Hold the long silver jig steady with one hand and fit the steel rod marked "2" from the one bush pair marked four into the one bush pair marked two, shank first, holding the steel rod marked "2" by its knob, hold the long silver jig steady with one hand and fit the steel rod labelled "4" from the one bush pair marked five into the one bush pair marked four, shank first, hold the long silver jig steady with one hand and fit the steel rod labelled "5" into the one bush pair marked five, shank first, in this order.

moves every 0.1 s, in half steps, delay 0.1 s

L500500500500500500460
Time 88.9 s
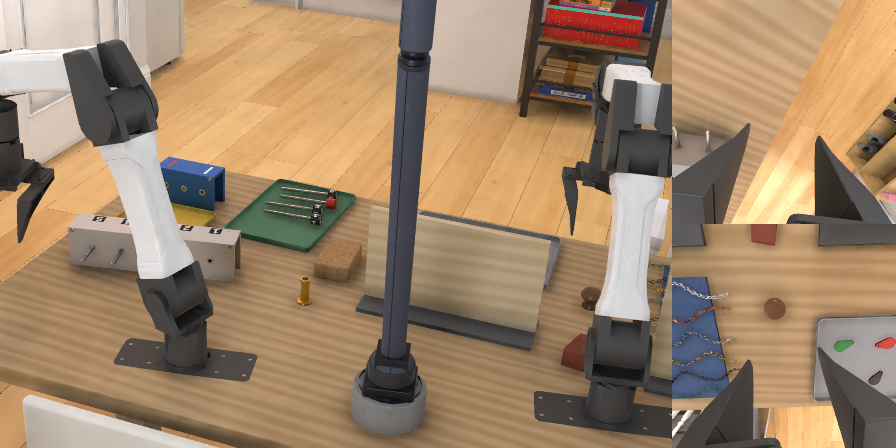C527 R616683611499600497401500515075 L380685593499600500401499514075

R493498501502498501500 L506500506500500500460
R480496502503494502500 L515498513500500500467
R460494509505490503500 L531496527501500498500
R436488516510482503500 L545496542
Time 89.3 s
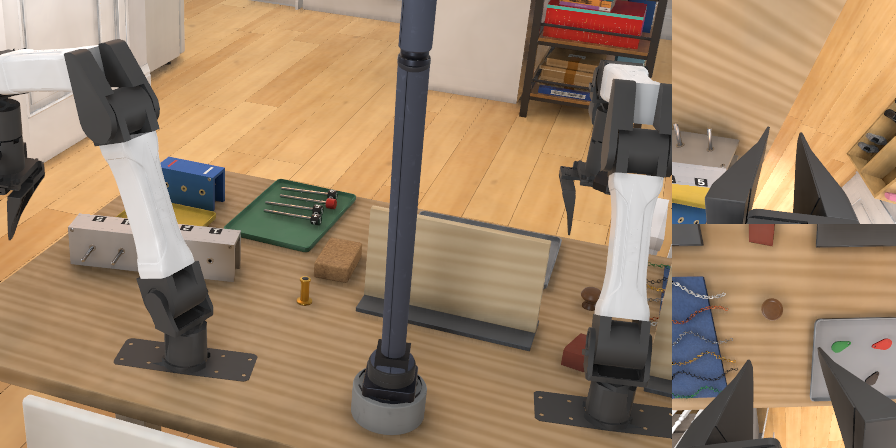C527 R614683611498600498401499512075 L382685595499600500401499514033

R409486522511474504500 L562492561503500499500
R387488528514466508500 L578488577504500500500
R376488528517462510500 L591490587504498500500
R370486527518460513500 L602500588503498499500
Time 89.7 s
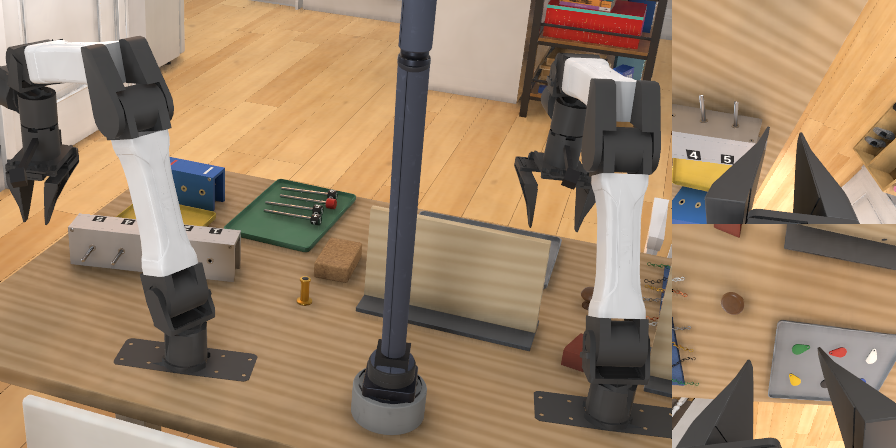C527 R595681616494600506400494493075 L394684608500600502401500515033

R365486527520458514500 L603504586
R363486530522456517500 L597508585503500499500
R362488532523456520500 L585520574
R359490533523456520500 L573534558
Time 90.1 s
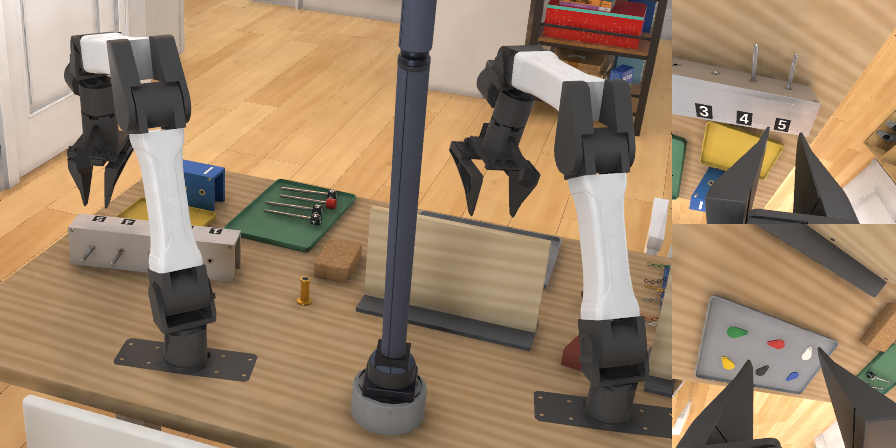C527 R565678623478596518409487461075 L415686626500600504401500514033

R359490530525456521500 L556536539498498499500
R358488527525454521500 L536528525
R358486523527454522500 L522518515
R358486518527456522500 L509510505498500499500
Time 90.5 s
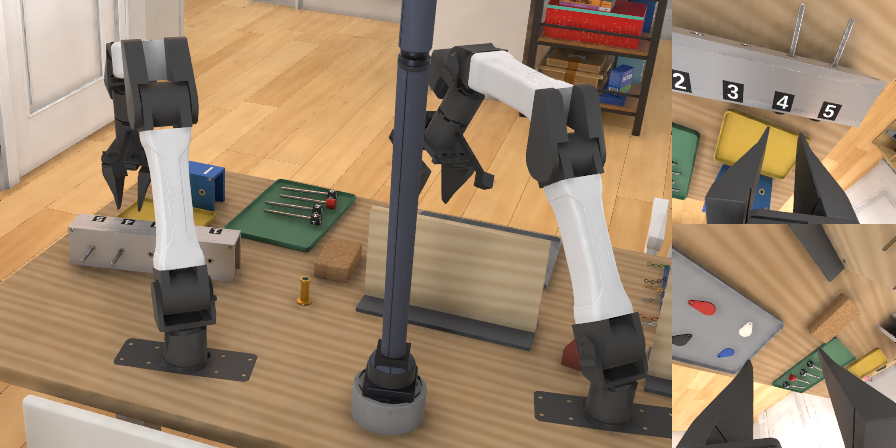C527 R542676628461589524424485436075 L423690632501600503401500513033

R361486513527458522500
R361488510529458521500
R361492501529458521500
R357494492528458520500
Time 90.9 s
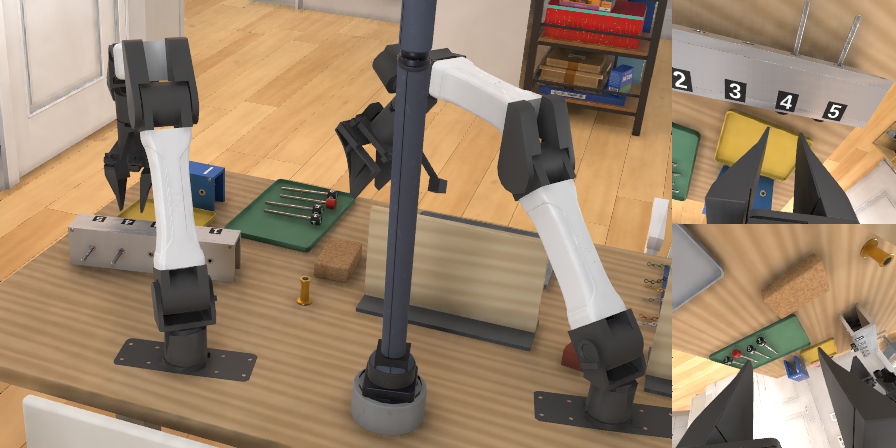C527 R511673632439575527451491413075 L424691632501600503401501513033

R360500480524460518500 L502504501
R366508465521464516500
R377520449515468513500
R383528438513472510500
